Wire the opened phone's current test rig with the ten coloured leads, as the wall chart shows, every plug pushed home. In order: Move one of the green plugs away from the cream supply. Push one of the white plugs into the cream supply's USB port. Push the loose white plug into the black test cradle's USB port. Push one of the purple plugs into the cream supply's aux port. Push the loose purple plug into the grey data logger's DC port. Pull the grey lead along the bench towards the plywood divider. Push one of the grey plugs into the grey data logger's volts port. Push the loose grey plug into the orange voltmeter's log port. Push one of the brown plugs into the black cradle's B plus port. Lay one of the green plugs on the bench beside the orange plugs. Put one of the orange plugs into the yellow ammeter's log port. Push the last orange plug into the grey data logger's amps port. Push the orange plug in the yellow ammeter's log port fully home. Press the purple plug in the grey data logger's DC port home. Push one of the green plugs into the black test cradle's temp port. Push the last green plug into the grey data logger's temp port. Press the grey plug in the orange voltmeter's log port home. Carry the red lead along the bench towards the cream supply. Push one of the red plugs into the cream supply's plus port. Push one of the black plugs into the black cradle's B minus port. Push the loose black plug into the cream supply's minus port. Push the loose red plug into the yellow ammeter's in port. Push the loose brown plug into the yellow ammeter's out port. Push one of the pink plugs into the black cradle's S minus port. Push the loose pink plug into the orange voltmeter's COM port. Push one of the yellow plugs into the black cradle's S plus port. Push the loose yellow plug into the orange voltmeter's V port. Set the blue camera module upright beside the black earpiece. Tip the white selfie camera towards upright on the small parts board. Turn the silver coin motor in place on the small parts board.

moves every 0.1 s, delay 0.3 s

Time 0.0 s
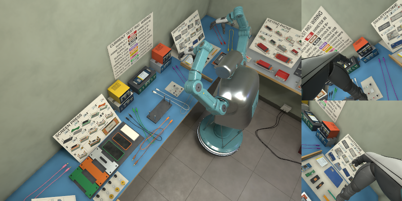C558 R646789598500600500415500552096t515488623i521606624m504606625e708798601 L574789515500600500586500449096t515512623i521394624m504394625e573770439

hold
Lm500502500
Li498500500m500519499
Li496500500m500544485
Li495500500m501556462
Lm502543456
Li498500500m502520467
Lm501505486
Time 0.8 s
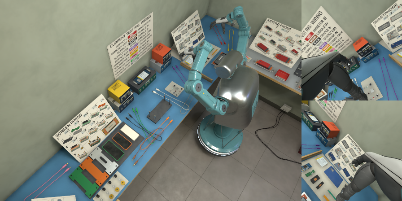C558 R646789598500600500415500552096t515488623i521606624m504606625e708798601 L574789515500600500586500448077t515512623i517395624m505446601e573770439

Lm500502493
Lm500500495
hold
L498499501500502501500
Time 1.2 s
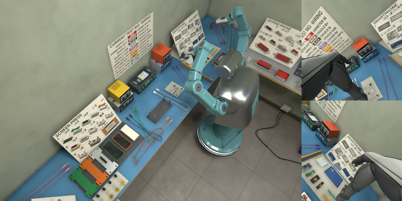C558 R646789598500600500415500552096t515488623i521606624m504606625e708798601 L574789515500600500586500448071t515512623i516395624m506457577e573770439

L495498503501504503500
L492497505502506505500
L489496507503508508500e498501494
L486494508503511511500e498501491
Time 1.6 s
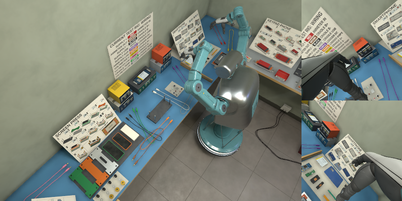C558 R646789598500600500415500552096t515488623i521606624m504606625e708798601 L573789516497600501584503445072t515512623i516395624m506457574e572771439

L484491509503514514500e498501490
L481489510503516517500e496503489
L479486511503517521500e496503488
L477483510502519525500e495504487
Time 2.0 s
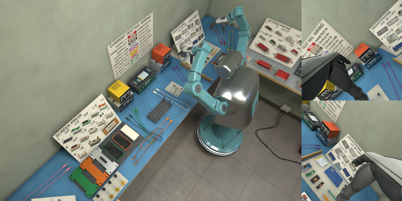C558 R646789598500600500415500552096t515488623i521606624m504606625e708798601 L567786519484598506573516434072t515512623i516394624m506457574e571771436

L477480510501520529500e495505485
L477477509499521533500e495506484
L478474508498521538500e495506483
L481471507497521543500e495506481
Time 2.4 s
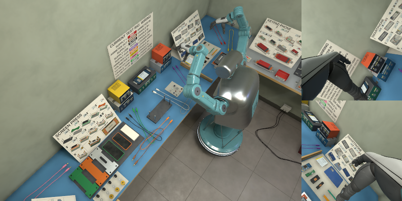C558 R646789598500600500415500552096t515488623i521606624m504606625e708798601 L556779524453587517543539418072t515512623i516394624m506457574e569773431

L486469505495520547500e495507482
L492468503493519552500e495509481
L498470501492518556500e495510479
L507471499492516559500
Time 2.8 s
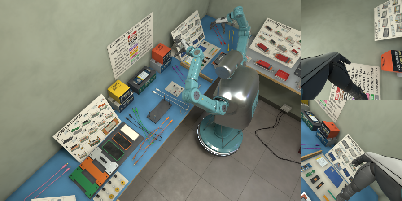C558 R646789598500600500415500552096t515488623i521606624m504606625e708798601 L547765528419547534489544411072t515512623i516394624m506457574e568775423

L516474496492515562500
L526478494492514566500
L538482491495513569500
L549487486499514571500
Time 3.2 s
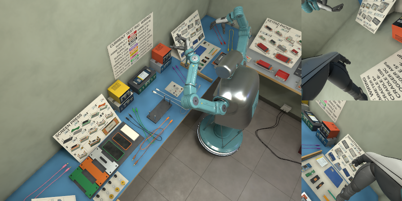C558 R646789598500600500415500552096t515488623i521606624m504606625e708798601 L550750528418478553445502416072t515512623i516394624m506457574e566779415

L556495481501514571500
L558504477502514570500
L556517474502513569500
L547532472501512568500
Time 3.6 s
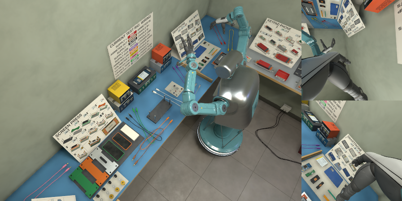C558 R646789598500600500415500552096t515488623i521606624m504606625e708798601 L572743523485425565459445427072t515512623i516394624m506457574e565785406

L534545472499511566500
L520555472497510564500
L505561473494509562500e500514487
L490563473491507558500e500514488
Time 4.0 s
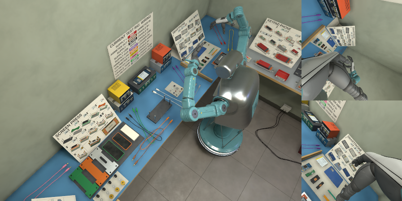C558 R646789598500600500415500552096t515488623i521606624m504606625e708798601 L595756511564451560512430429072t515512623i516394624m506457574e565790398

L476561472488505554500e501513488
L467556469486504551500e503510488
L460550467484502546500e504509489
L456542466482500541500e503509490
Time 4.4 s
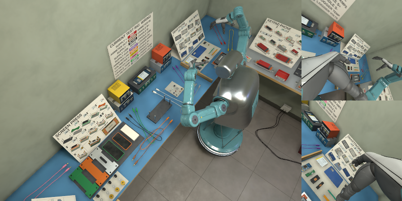C558 R646789598500600500415500552096t515488623i521606624m504606625e708798601 L590788498579533552561457433072t515512623i516394624m506457574e566796392

L454534464481498537500e503508491
L455526462481497532500e504506492
L459519462481496527500e504506491
L463514464482496523500e503506493
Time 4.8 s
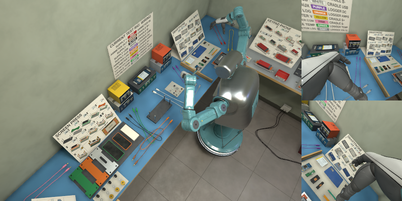C558 R646789598500600500415500552096t515488623i521606624m504606625e708798601 L573806484550578539578480440072t515512623i516394624m506457574e567801387

L469509466484496519500e502505496
L475506469486495515500
L480503474488495512500
L485501479490496509500
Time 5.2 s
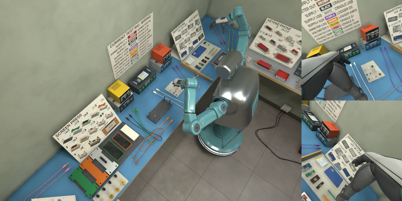C558 R646789598500600500415500552096t515488623i521606624m504606625e708798601 L554813466515598516586495449072t515512623i516394624m506457574e569804383

L490501485493497506500
L494501491496498504500
L497500496
hold
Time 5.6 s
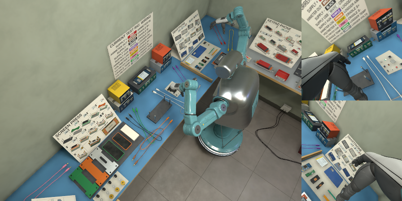C558 R646789598500600500415500552096t515488623i521606624m504606625e708798601 L548814458503600505589500454072t515512623i516394624m506457574e570805382

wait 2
Rm500497500
Ri498500500m500480497
Ri496500500m500453483
Ri495500500m502444459
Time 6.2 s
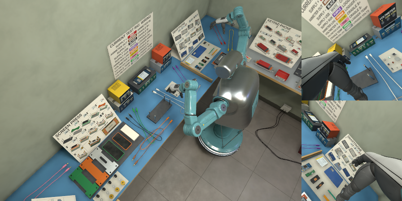C558 R646789598500600500415500552096t515488623i521606624m504606625e708798601 L547814456501600504589500454072t515512623i516394624m506457574e570805382

Rm502459454
Ri498500500m502483466
hold
hold
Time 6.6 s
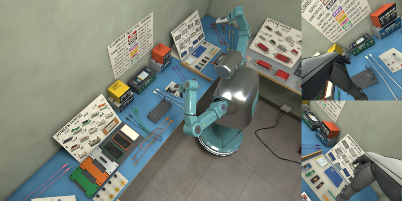C558 R646789598500600500415500552073t515488623i516605624m505547589e708798601 L547814457501600504589500454072t515512623i516394624m506457574e570805382

hold
hold
R499499499501498500500
R498499498503496501500
R497498497505494501500
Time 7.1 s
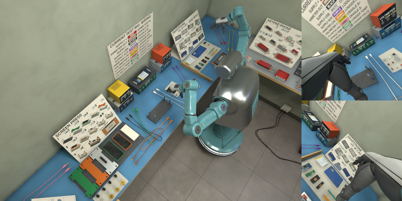C558 R646789598500600500414500552072t515488623i516605624m506544575e708798601 L547814457502600504589500454072t515512623i516394624m506457574e570805382

R496497496507492502500
R494496495509489502500
R493495494512487503500
R491494493514485503500
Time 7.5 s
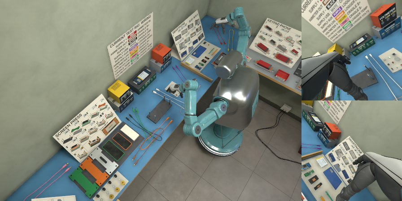C558 R644788596497600509410494542072t515488623i516605624m506544575e707798601 L547814457502600504589500454072t515512623i516394624m506457574e570805382

R490493491516483504500
R488492490519481505500e504500499
R486490489521480506500e505501499
R482488488524479507500e503500499
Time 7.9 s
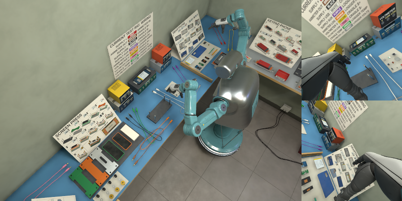C558 R641786594490596526404484522072t515488623i516605624m506544575e707798601 L547814457502600504589500454072t515512623i516394624m506457574e570805382

R478487488525479510500
R476485489524480512500 L500500500
R475484492521483514500
R474484496516487516500e506510502
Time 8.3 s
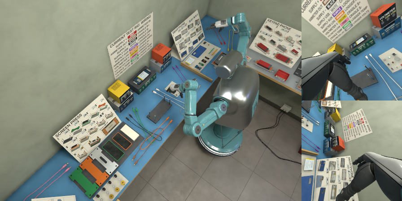C558 R632780590469580551405473485072t515488623i516605624m506544575e709799601 L547814457502600504589500454072t515512623i516394624m506457574e570805382

R474484500511490518500e507510501
R476484504508491520500e508513501
R477486507505492520500e508515502
R479487509503493520500e509516502
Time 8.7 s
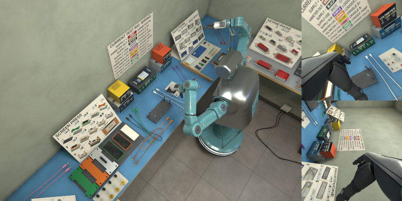C558 R620772589443556560418460459072t515488623i516605624m506544575e710802601 L547814457502600504589500454072t515512623i516394624m506457574e570805382

R482489510502493521500e508516501
R485491509502492520500e508517501
R488494508503491520500e509517500
R492496505504490519500e510516499
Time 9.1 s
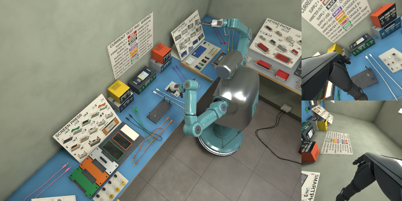C558 R611766592424533556437442448072t515488623i516605624m506544575e713808602 L547814456502600504589500454072t515512623i516394624m506457574e570805382

R497499500506489519500
R501500495510488518500
R506501489516487518500
R512499481522487518500
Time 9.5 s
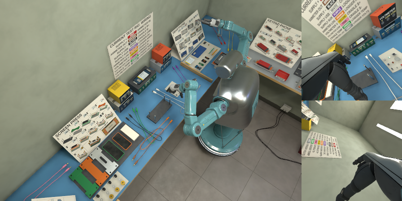C558 R607763594411507545463432437072t515488623i516605624m506544575e717815602 L547814457502600504589500454072t515512623i516394624m506457574e570805382

R517499471531489519500
R519501462541491519500
R519504458547494519500
R517509459550496517500
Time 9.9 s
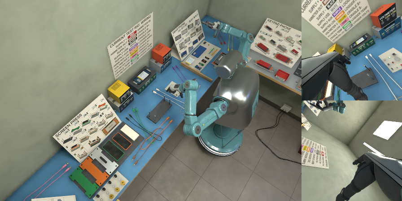C558 R612761583408466521495457410072t515488623i516605624m506544575e720820601 L547814457502600504589500454072t515512623i516394624m506457574e570805382

R514514462552499517500
R510520468554500517500
R507526474555501517500
R504531482557501517500
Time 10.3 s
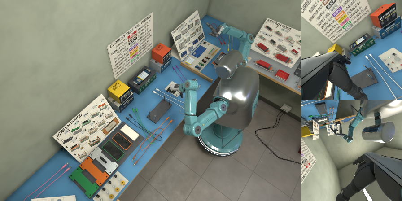C558 R619764567418444487502520402072t515488623i516605624m506544575e720819601 L547814457502600504589500454072t515512623i516394624m506457574e570805382

R501535488559500518500
R498538495560498519500
R497539501562494519500e492489501
R498537507561490517500e492487501
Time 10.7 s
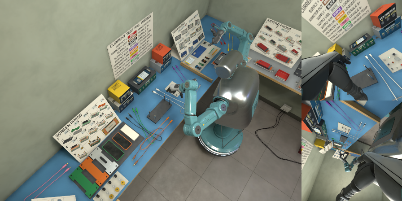C558 R621778557432455443487585449072t515488623i516605624m506544575e718817602 L547814457502600504589500454072t515512623i516394624m506457574e570805382

R499533511557487514500
R499530514551485511500
R500527515547484509500
R501523517544483506500
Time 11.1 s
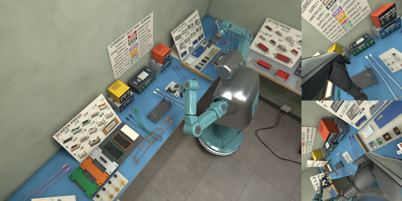C558 R621795558448505415464589527072t515488623i516605624m506544575e714812602 L547814456502600504589500454072t515512623i516394624m506457574e570805382

R502519519541483504500
R502516520537484502500
R503513520534485500500
R503511520532486498500
